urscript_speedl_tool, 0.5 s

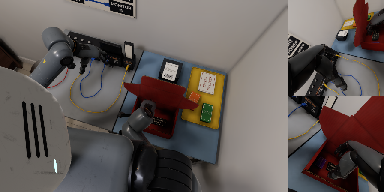R 39 825 289, 2 100 -6, 34 5 94, 63, tips 17 6 124, 27 86 125, 6 86 125, -13 40 67. L -200 677 459, -7 100 -5, -82 -9 -57, 96, tips 17 13 122, 29 -106 123, 6 -107 125, -18 -107 121. Base. Camera 950, 4 91 42, 100 -4 0

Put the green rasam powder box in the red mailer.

speedl(in_tool([-0.231, 0.019, 0.000, 0.30, -0.02, 0.04]), a=5) # right
rq_move(90) # right
set_thumb([0.000, 0.000, 0.000]) # right
set_index([0.000, 0.000, 0.000]) # right
set_middle([0.000, 0.000, 0.000]) # right
set_ring([0.000, 0.000, 0.000]) # right
speedl(in_tool([0.000, 0.000, 0.000, 0.00, 0.00, 0.00]), a=5) # left
rq_move(0) # left
set_thumb([0.000, 0.000, 0.000]) # left
set_index([0.000, 0.000, 0.000]) # left
set_middle([0.000, 0.000, 0.000]) # left
set_ring([0.000, 0.000, 0.000]) # left
set_base([0.000, 0.000, 0.000])
